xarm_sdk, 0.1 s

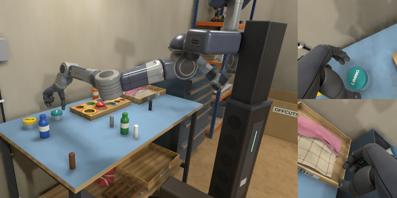R 594 -157 167, 14 -1 -99, 96 23 13, 24, tips 15 27 124, 21 66 125, 4 66 125, -12 67 122, -27 69 109. L 566 592 72, 0 0 -100, -84 -54 0, 74, tips 15 -2 125, 24 -91 126, 6 -91 125, -10 -40 66, -21 -39 60. Base. Camera -520 827 501, 75 -57 -33, -59 -81 7
right.set_servo_cartesian([593.9, -157.0, 167.5, 172.4, 2.2, 103.4])
right.set_gripper_position(211)
right.move_thumb(15.1, 27.4, 124.2)
right.move_index(20.8, 66.0, 125.2)
right.move_middle(3.8, 66.4, 125.2)
right.move_ring(-12.5, 66.8, 121.7)
right.move_little(-27.3, 68.8, 108.8)
left.set_servo_cartesian([565.5, 592.3, 72.2, -180.0, -0.2, -57.5])
left.set_gripper_position(654)
left.move_thumb(14.7, -2.2, 124.6)
left.move_index(23.5, -90.8, 125.6)
left.move_middle(6.3, -91.4, 125.4)
left.move_ring(-9.8, -40.2, 65.8)
left.move_little(-21.5, -38.7, 59.5)
base.move(0.0, 0.0, 0.0)

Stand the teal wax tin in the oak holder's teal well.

right.set_servo_cartesian([594.0, -157.0, 167.5, 172.4, 2.1, 103.4])
right.set_gripper_position(212)
right.move_thumb(15.2, 27.2, 124.2)
right.move_middle(3.8, 66.5, 125.1)
right.move_little(-27.2, 69.1, 109.2)
left.set_servo_cartesian([566.0, 592.0, 57.9, -179.9, -0.1, -57.5])
left.set_gripper_position(659)
left.move_thumb(14.9, -1.7, 124.5)
left.move_index(23.5, -91.0, 125.6)
left.move_middle(6.3, -91.6, 125.4)
left.move_little(-21.3, -38.7, 59.7)
